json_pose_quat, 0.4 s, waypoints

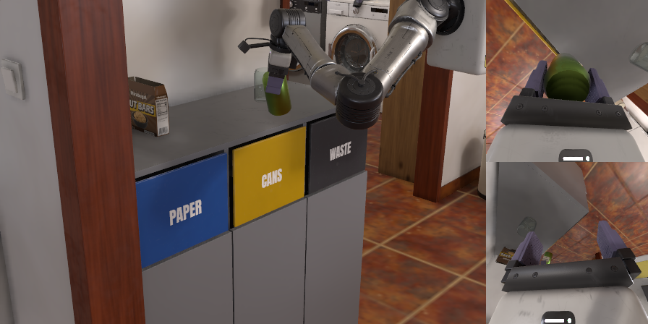R 515 65 1200, -2 11 -99, -53 -84 -8, 94. L 273 536 1029, 28 3 -96, 77 -61 21, 62. Base. Camera -1095 1583 1444, 77 -53 -35, -57 -82 -1
{"right": {"position": [0.515, 0.065, 1.200], "rotation": [0.048, -0.959, 0.277, 0.027], "gripper": 0.094}, "left": {"position": [0.273, 0.536, 1.029], "rotation": [0.049, 0.886, 0.441, 0.135], "gripper": 0.062}, "base": [0.000, 0.000, 0.000]}

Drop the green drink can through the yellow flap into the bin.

{"left": {"position": [0.211, 0.556, 1.012], "rotation": [0.085, 0.810, 0.569, 0.118], "gripper": 0.060}}
